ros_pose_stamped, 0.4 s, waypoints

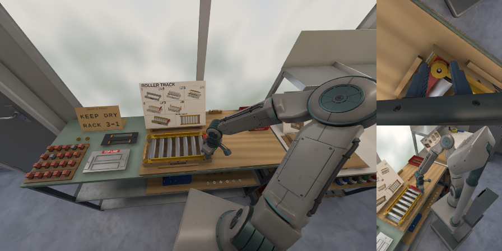R 370 169 95, -1 0 -100, -89 46 1, 31. Base. Head 18 48. Camera -2 175 734, 64 21 -74, 31 -95 0
pose: {position: {x: 0.3695, y: 0.1690, z: 0.0947}, orientation: {x: 0.519, y: -0.855, z: -0.003, w: 0.001}}
gripper: {position: 0.0314}
base: {forward: 0.0000, left: 0.0000, turn_left: 0.000}
head: {pan: 0.314, tilt: 0.837}

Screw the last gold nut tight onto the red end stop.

pose: {position: {x: 0.3688, y: 0.1692, z: 0.0942}, orientation: {x: 0.852, y: -0.524, z: -0.001, w: -0.001}}
